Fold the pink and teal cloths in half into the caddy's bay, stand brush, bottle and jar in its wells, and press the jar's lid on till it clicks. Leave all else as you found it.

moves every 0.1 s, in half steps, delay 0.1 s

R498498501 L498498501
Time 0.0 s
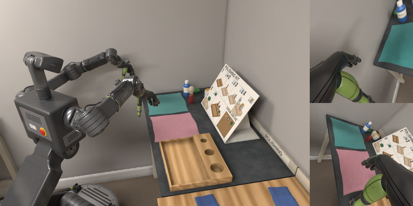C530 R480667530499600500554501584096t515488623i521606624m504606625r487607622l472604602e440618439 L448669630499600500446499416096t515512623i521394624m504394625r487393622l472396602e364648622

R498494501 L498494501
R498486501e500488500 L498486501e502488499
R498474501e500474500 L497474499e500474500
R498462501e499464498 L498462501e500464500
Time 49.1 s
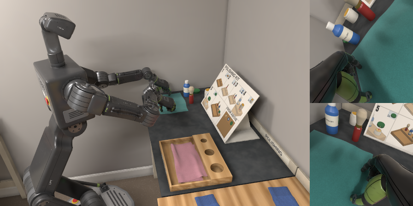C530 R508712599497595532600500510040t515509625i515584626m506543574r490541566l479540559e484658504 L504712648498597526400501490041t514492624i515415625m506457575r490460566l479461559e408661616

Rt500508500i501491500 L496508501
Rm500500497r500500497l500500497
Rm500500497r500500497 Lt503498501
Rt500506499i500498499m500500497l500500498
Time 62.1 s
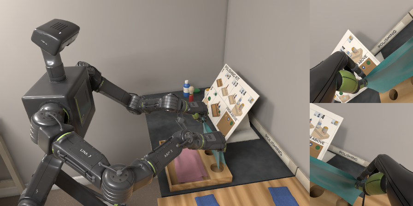C530 R555678462531588536591461516000t515539625i516554626m507544567r490541560l478540554e465639384 L549676510533589530409539485000t514462625i516447626m506456567r490458560l479459554e463670546

R442554493500500494500t500510497i501491497 L440556494500500494500t501493498i501506498r500500499l500500499
R433556492500500494500t500508498i501492498l501500500 L432556493501500496500m500500501e456538518
R433554492501500496500m500500501r500499501l501499501 L432552493r500500501l501500501e457532517
R433546492 L434546494e460528512
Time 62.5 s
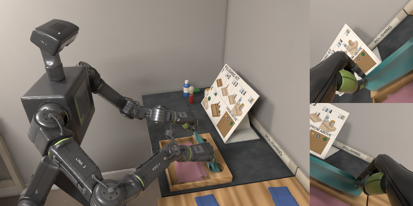C530 R542690460534586537589458516000t515539625i516554626m507544566r490542559l479541553e455651379 L535688508537588530411543485000t514462625i516447626m506456567r490458559l478460553e453678550

R432538493l500500501 L433538492m500500501r500500501
R432532493499500503500m500500501 L432532493l500500501
R432530493499500504500r499500501 L432530493501500502500
R436530493e463512479 L434530494499498504500
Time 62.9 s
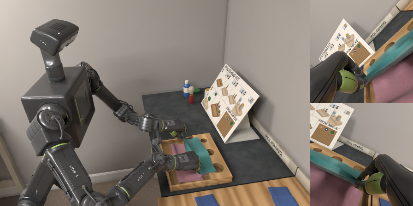C530 R527697458533587536590459516000t515539626i516554626m507544567r490541560l478540554e444657374 L520696507536588530411542485000t514462625i516447626m506456568r490458560l478460555e444684552

R440530494499500503500 L440528494499498504500
R447528496499500503500 L449528495499500504500
R456524497499500504500 L457526494e479508506
R470518498 L470518498501500502500
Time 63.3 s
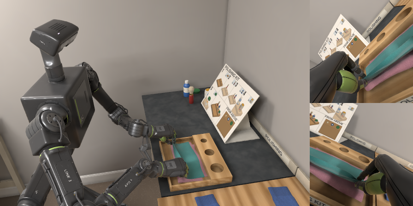C530 R516704456532588536591461515000t515539626i516554626m507544568r490541560l478541555e437659371 L509702505534589530410540484000t514462625i516447626m506456568r490458560l478460555e437687553

R481512500 L481510500501500502500
L490504502
R496500501 L496500499
hold
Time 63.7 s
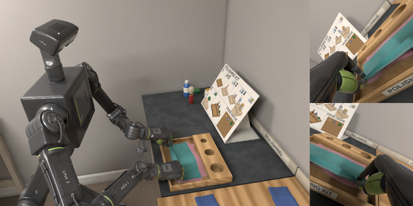C530 R513706456531588536591462516000t515539626i516554626m507544568r490541560l478541555e436660371 L507704505533589530409539484000t514462625i516447626m506456568r490458560l478460555e436688554

hold
hold
L499498503
L499500503
R499498503 L499500504
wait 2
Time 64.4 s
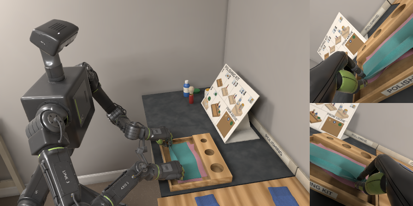C530 R513706456531588536591462516000t515539626i516554626m507544568r490541560l478541555e436660371 L507704505533589530409539484000t514462625i516447626m506456568r490458560l478460555e436688554

hold
Rt500507498i501493498m500500501l501499501 Lt501494498i501506498m500500501r500500501
Rt500502498i501498499m500499503r500500502l501499502 L498500501t501499499i500500499m500500503r500501503l500500502
R499500503t500496499i500504499m500500505l500499504 Lt501503500i499494500m500500505r500502504
Rt499494499i499507499m500500505r500500502l500499504 Lt501505500i499493500m500500505r500502504
Ri499507499r500500502l500500502 Li499493500m500500502r500500502l500500502
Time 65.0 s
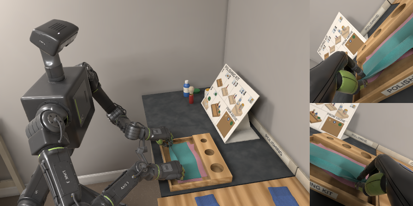C530 R513706456531588536591462516000t515537625i516556626m507544572r490541562l478539558e436660371 L507704505533589530409539484000t515464625i516443626m506456572r490460564l478460557e436688554

Rt500497500i499504500r500500502l501500501 L499498503i500497500m500500501r500500502
Rr500500502 Lr500499501
hold
Rt500494500i500506500 Lt500506500i499494500l501501501
Rr500499501
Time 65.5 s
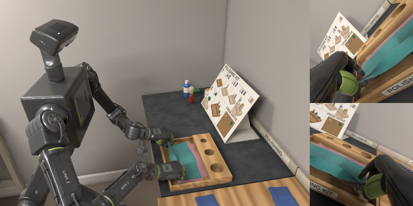C530 R513706456531588536591462516005t515532624i515561625m507544574r490541565l479539559e436660371 L507704505533589530409539484005t515467625i516439626m507456574r490460566l478460558e436688554

L498500501
hold
hold
hold
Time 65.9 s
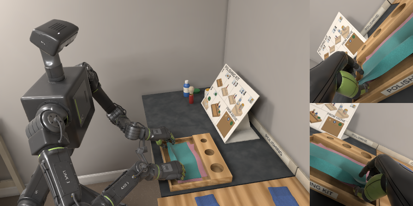C530 R513706456531588536591462516013t515527624i515567625m507544574r490540566l479539559e436660371 L507705505533589530409539484013t515473625i515434626m507456574r490460566l479461559e435688554

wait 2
R496494501t500499500 L496492501t500501500i500499500
R494482502 L494482502
R493466498t500498500i499502500 L493468505t500502500i500498500
R489452493498500501500 L493452509498502501500
R490446478494502502500t500496500i499504500 L497448527497504503500t500504500i500496500
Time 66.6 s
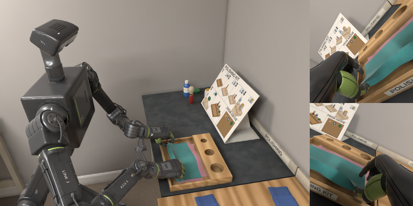C530 R512701456531588536591462516015t515526624i515568625m507544574r490540566l479539559e436657369 L506700505533590530409539485015t515474624i515432626m507456574r490460566l479461559e436688554

R492452460491506503500i500503500 L503456556493510505500e504482558
R495460444489508504500t500494500i500506500 L509466579491514505500t500506500i500494500e492472590
R495466434487508505500i500504500 L513470595489516506500e481462607
R495468427485508505500t500494500i500506500 L515472601488518507500t500506500i500494500
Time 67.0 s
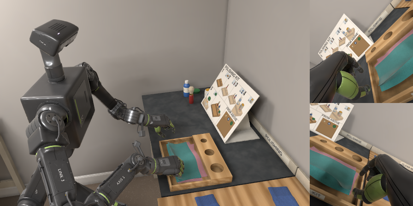C530 R511692445530591528593465514023t515520624i515573625m507544574r490540566l479539559e433647362 L507691518532592522407535490023t515479625i515427626m507456574r490460566l479461559e435682571

R496470423483510506500 L515474601488520507500
R496470425485510505500t500494500i500506500 L514474599488518507500t500506500i500494500
R496470423485510505500 L515474601488518507500
R496470425485510505500t500494500i500506500 L514474599488518507500t500506500i500494500
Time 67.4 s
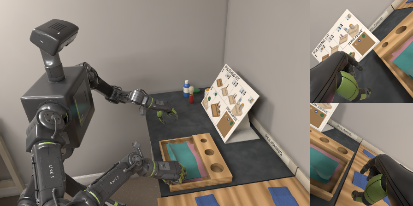C530 R511686428528595515595471511033t514514624i515580625m507544574r490540566l479539559e427636355 L511686539529595509404529501033t515486625i515420626m506456574r490460566l479461559e426667595

R497470427484510504500i500504500 L516474596488518507500e457394588
R497476439486508503500t500496500i500503500 L512478581489516506500t500504500i500497500
R497482456491506503500 L508482559492510503500
R499488473494504502500 L505488532496506501500
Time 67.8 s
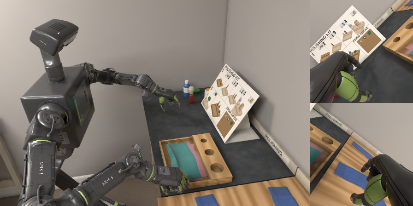C530 R510681413526597504596474508040t514509624i515585625m507544574r490540566l479539559e422630352 L514681558525597498404525511040t515491625i515415626m506456574r490460566l479461559e418648610

L501494515498502501500
Rt501500500 L499498503
hold
hold
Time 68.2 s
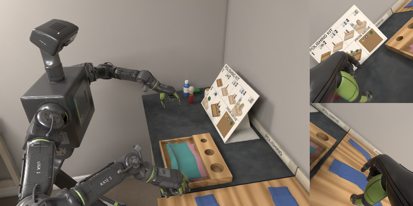C530 R510680410525597502597475507041t515508624i515585625m507544574r490540566l479539559e422629352 L514680560525597497404525512041t515492625i515415626m506456574r490460566l479461559e418645611

hold
hold
L497498497
hold
hold
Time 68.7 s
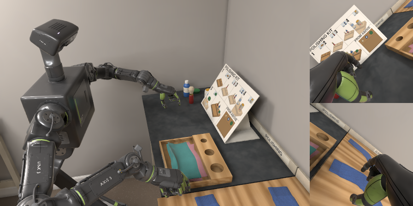C530 R510680411525597502597475507041t515508624i515585625m507544574r490540566l479539559e422629352 L514680560525597497404525512041t515492625i515415626m506456574r490460566l479461559e418646610

hold
Lt500501500i500498500m500500501
Lt500505501i501493501m499499512r500500503l500501501
Lt500512500i503488500m498489532r499499525l501503515
Lt500516499i505484499m498461546r496474551l499491538
Lt501514498i505487498m498442535r496447549l494459546
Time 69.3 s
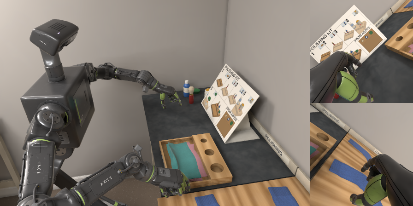C530 R510680411525597502597475507041t515508624i515585625m507544574r490540566l479539559e422629352 L514680560525597497404525512066t515504625i518402626m504443610r489457597l480463579e418646610

Lm500459516r498438525l491438526
Lm500478501l495451504
Lm500490500r501483498l499475493
Lt500501500r501494499l500490495
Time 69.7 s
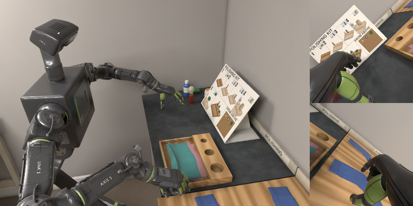C530 R510680411525597502597475507041t515508624i515585625m507544574r490540566l479539559e422629352 L514680560525597497404525512096t515512623i521394624m504398625r487395622l472400605e418646610

Lm500496500 B503502499
Lr500499500 B513507495
B526514491
Ll500498499 B538520487
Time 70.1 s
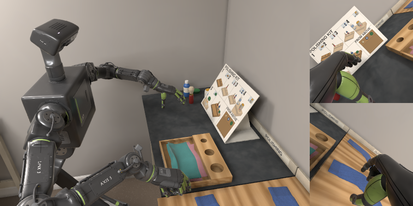C530 R513679411526597502596474505041t515508624i515585625m507544574r490540566l479539559e425629355 L519679560525597497404526514096t515512623i521394624m504394626r487393622l472397603e425646613

B546524484
B550526482
B549526482
B544523484
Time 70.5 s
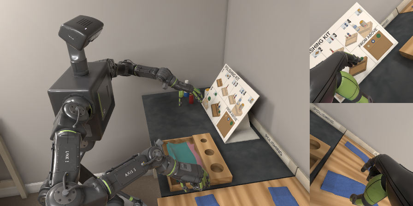C530 R533680416525597500597475501041t515508624i515585625m507544574r490540566l479539559e440629364 L547681565524597495405525518096t515512623i521394624m504394625r487393622l472396602e453646621

B536518487
B524512491
B510505496
hold
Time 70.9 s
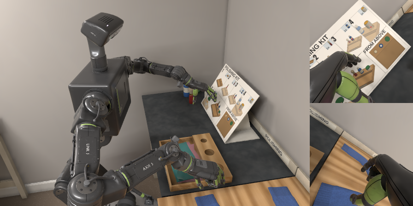C530 R543680418525597499597475498041t515508624i515585625m507544574r490540566l479539559e447629368 L561681566524597494405524521096t515512623i521394624m504394625r487393622l472396602e468645625

hold
hold
hold
hold
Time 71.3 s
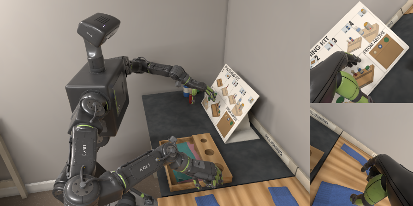C530 R541680417525597499597475498041t515508624i515585625m507544574r490540566l479539559e448629368 L559680566524597494405525521096t515512623i521394624m504394625r487393622l472396602e468646625

hold
hold
hold
L488506507500496500500
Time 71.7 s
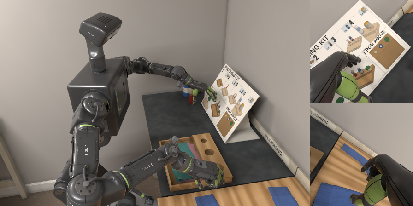C530 R541680417525597499597475498041t515508624i515585625m507544574r490540566l479539559e448629368 L559680566524597494405525521096t515512623i521394624m504394625r487393622l472396602e468646625

L478518516499492503500
L465532532500486506500
L452542543499480509500t500498501i500502501m500502500r500502500l500501501
R498498501 L449538552499476509500
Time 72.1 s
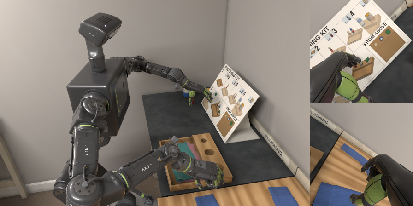C530 R542680417525597499597475498041t515508624i515585625m507544574r490540566l479539559e448629368 L552687572521598496403521511096t515512623i521395624m504394625r487394622l472396603e461641628

L454526561500474511500t500496501i500504501m500504500r500504500l500503502
L471500566500474511500t500494501i500504501m500505500r500504500e465464515
L486478573500476511500t500492501i500505500m500507500r500506500l500504502e461498503
L496462582500474511500t500489500i500506499m500512500r500511500l501509504
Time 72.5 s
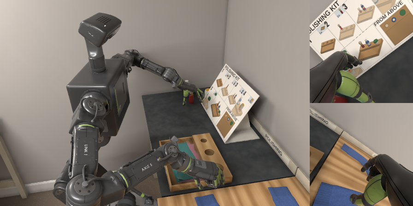C530 R541680417525597499597475498041t515508624i515585625m507544574r490540566l479539559e448629368 L546688586514599498401514492088t515506624i521404627m504400625r487399622l472400605e453634631

L500452587500474511500m500512500r500511500l501508504
L503452590500474511500i500504498m500511500r500511500l500507503
L507458591500474511500t500494499i500507499m500505500r500504500l500508502
L511470590500474511500t500496500i500503500m500504500r500505500l500505501
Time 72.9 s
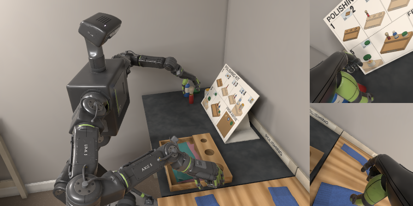C530 R541680417525597499597475498041t515508624i515585625m507544574r490540566l479539559e448629368 L546679606507600499404506473068t515496624i521411626m504414625r487412622l472411609e449636631

L515484588502476510500t500495500i500504500l500503500
L514494569501482508500t500498500i500501500m500501500r500503500
L510498545499488504500t499500500i500500499m500501500
L504500524501492502500t500498500i500501500m500501500
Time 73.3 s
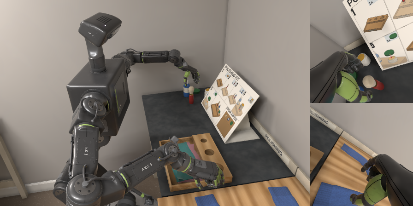C530 R541680417525597499597475498041t515508624i515585625m507544574r490540566l479539559e448629368 L549677621500600499409500459062t515492624i521414625m504416625r488416622l472414609e452634631

Lt500499500
Lt500497500i500503500m500501500
Lt500499500i500502500
hold
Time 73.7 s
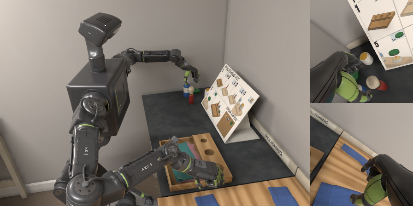C530 R541680417525597499597475498041t515508624i515585625m507544574r490540566l479539559e448629368 L549677622500600500409500458058t515490624i521417625m504417626r488416622l472414609e452633631

hold
hold
L499498498
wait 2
L497504499
L497514497e496496501
L497536497e496496501
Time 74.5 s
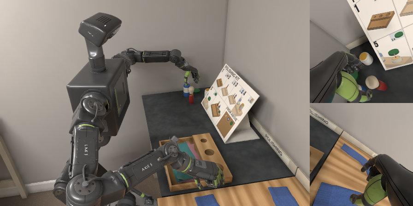C530 R541680417525597499597475498041t515508624i515585625m507544574r490540566l479539559e448629368 L549679622500600500409500458058t515490624i521417625m504417626r488416622l472414609e452633631

L497554497t500499500r500502500l500502500e503494501
L497566499t500494500i500503500m500502500e504496501
L497568499t500496500i500505500m500505500r500504500l500504500e511494500
L499562498t500489500i500512500m500512500r500512500l500512500
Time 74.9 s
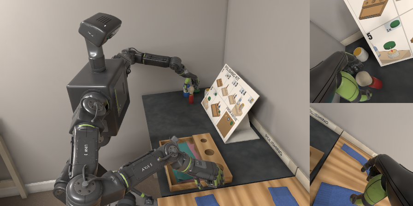C530 R541680417525597499597475498041t515508624i515585625m507544574r490540566l479539559e448629368 L549693621500600500409500458051t515486624i521420625m504419626r488418622l472417609e453631632

L499554498t500489500i500512500m500512500r500512500l500512500
L498536501t500490500i500512500m500513500r500512500l500511500
L498520501t500490500i500512500m500512500r500513500l500512500
L497508499t500490500i500506500m500506500r500506500l500505500
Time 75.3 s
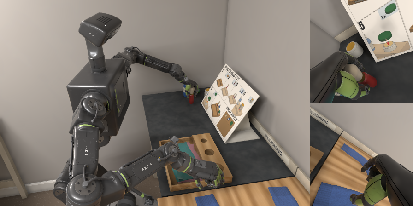C530 R541680417525597499597475498041t515508624i515585625m507544574r490540566l479539559e448629368 L549702622500600500409500458025t515475625i521434626m504436626r487434622l472433609e456630632

Lt500499499i500502499m500501499r500507499l500507500
Lt501492497i500504498m500501498
Lt501486495i500508497m500503498
Lt502482495i499511497m500504499r500501500
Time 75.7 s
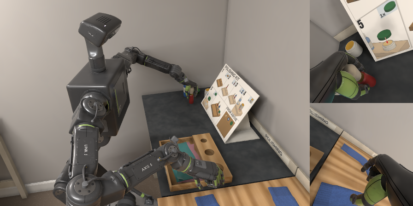C530 R541680417525597499597475498041t515508624i515585625m507544574r490540566l479539559e448629368 L549702622500600500409500458023t515474624i521434625m504437625r487441621l472440610e456630632

Li499511497
Lt502484496m500505499
hold
hold
hold
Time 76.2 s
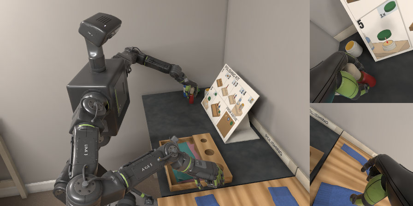C530 R541680417525597499597475498041t515508624i515585625m507544574r490540566l479539559e448629368 L549702622500600500409500458022t515473624i521434626m503437625r487441621l472440609e456630632

L499486498
L498474494500502500500
L490468478500506500500
L481468458500510500500
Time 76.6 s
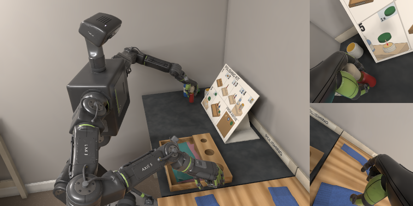C530 R542680417525597499597475498041t515508624i515585625m507544574r490540566l479539559e448629368 L548698619500600500408500460022t515473624i521434626m503437626r487441621l472440609e454631632

L474478433500514500500
L466490410500518500500e489504500
L462500399500522500500
L461502397500524500500
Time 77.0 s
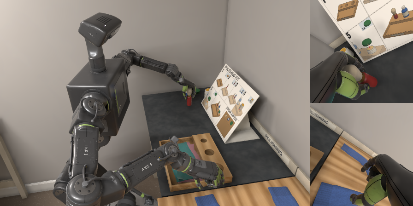C530 R541680417525597499597475498041t515508624i515585625m507544574r490540566l479539559e448629368 L543696605501600500405500470022t515473624i521434626m503437626r487441621l472440609e451633631

L465502398500524500500
L469502401500522500500e546464503
L480502420500518500500e545474501
L492500441498512501500e521526493
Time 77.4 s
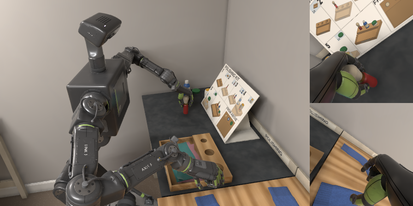C530 R541680417525597499597475498041t515508624i515585625m507544574r490540566l479539559e448629368 L535697582501600501401501488022t516473624i521434626m503437626r487441621l472440609e458629632

L499498449498510501500e505566485
L499500451498512501500
L501498442498514501500
L508498416500518500500
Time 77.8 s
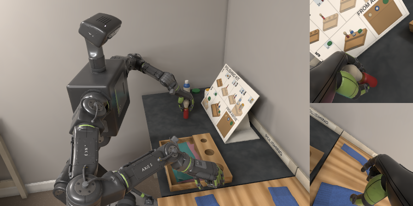C530 R541680417525597499597475498041t515508624i515585625m507544574r490540566l479539559e448630368 L535697570500600500400500496022t516473624i521434626m503437626r487441621l472440609e460643628

L515496395500520500500t500485496m501505498
L517494388500524500500
L516492390500524500500
L519488393499524498500
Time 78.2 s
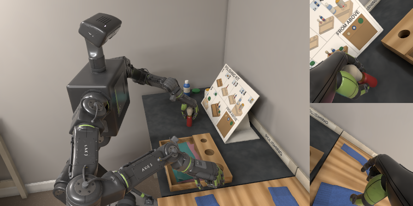C530 R542680417525597499597475498041t515508624i515585625m507544574r490540566l479539559e448630368 L539696547500600500401500513022t515473624i521434625m504437626r487441621l472440609e473664613

L522478396499524498500
L528468401500522500500
L532460406500522500500
L533458409497522499500
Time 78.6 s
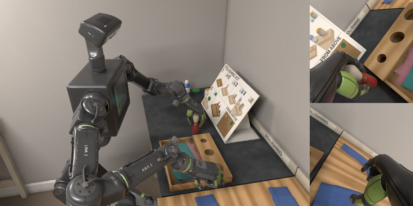C530 R542680417525597499597475498041t515508624i515585625m507544574r490540566l479539559e448630368 L545690525500600501405500530022t515473624i521435625m504437626r487441621l472440609e490671595

L528468420497520499500
L521488441499516498500
L513506466499510498500
L503516486
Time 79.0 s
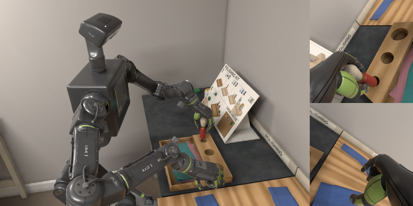C530 R542680417525597499597475498041t515508624i515585625m507544574r490540566l479539559e448630368 L551688511500600500409500542022t515473624i521434625m504437626r487441621l472440609e498671584

L499516498
hold
L499500503
hold
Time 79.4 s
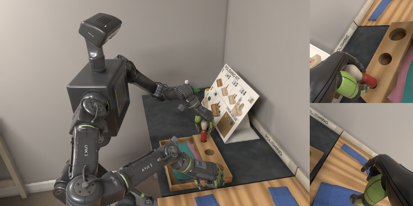C530 R541680417525597499597475498041t515508624i515585625m507544574r490540566l479539559e448630368 L551690510500600500409500542022t515473624i521435625m504437626r487441621l472440609e497672584

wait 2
L497498503
L498498505
L498496505
hold
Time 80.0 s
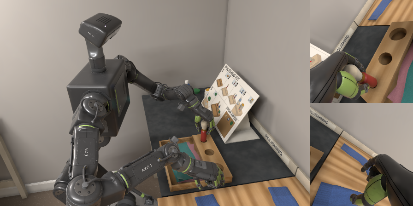C530 R541680417525597499597475498041t515508624i515585625m507544574r490540566l479539559e448630368 L551690511501600500409501542022t515473624i521435625m504437626r487441621l472440609e497672584

L499498503
Lt502485496
hold
L501500504
L504504505
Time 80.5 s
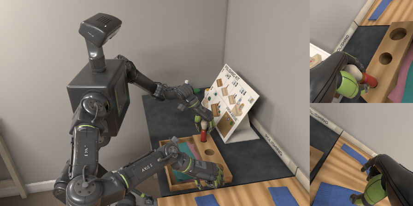C530 R541680417525597499597475498041t515508624i515585625m507544574r490540566l479539559e448630368 L551690511501600500409501542022t515473624i521434625m504437626r487441621l472440609e497672584

L504508505
L504508505
L501508504
L499508503
